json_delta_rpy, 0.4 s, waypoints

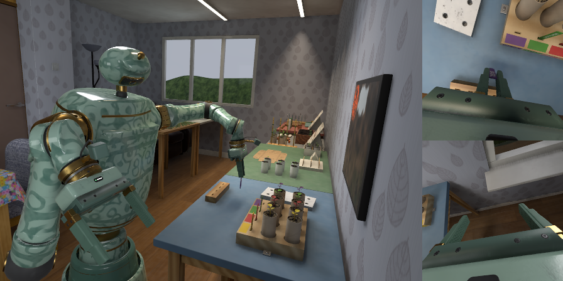R 455 -408 242, 71 1 -70, 0 -100 -1, 110. L 462 338 132, 21 1 -98, 0 -100 -1, 16. Base. Camera 730 -740 502, -36 91 -20, 93 37 5

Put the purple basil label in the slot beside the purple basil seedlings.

{"right": {"position": {"x": 0.0, "y": -0.1, "z": -0.2}, "rotation": {"roll": 0.1, "pitch": 0.0, "yaw": 0.1}}, "left": {"position": {"x": 92.1, "y": -43.6, "z": -13.5}, "rotation": {"roll": 0.0, "pitch": -1.0, "yaw": -0.5}, "grip": 0.12}, "base": {"forward": 0.0, "left": -0.2, "turn_left": 0.0}}
